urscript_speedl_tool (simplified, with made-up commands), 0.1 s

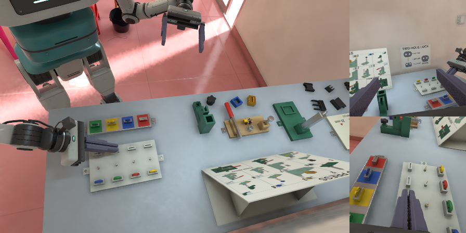R -105 709 267, 74 65 17, 23 0 -97, 3. L 109 512 598, -3 7 -100, -100 -7 3, 128. Base. Camera 1538, 13 86 50, 99 -15 0

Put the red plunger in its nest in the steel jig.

right: speedl(in_tool([0.094, -0.051, -0.013, 0.00, 0.00, 0.00]), a=5)
right: rq_move(255)
left: speedl(in_tool([0.000, 0.000, 0.000, 0.00, 0.00, 0.00]), a=5)
left: rq_move(0)
set_base([0.000, 0.000, 0.00])
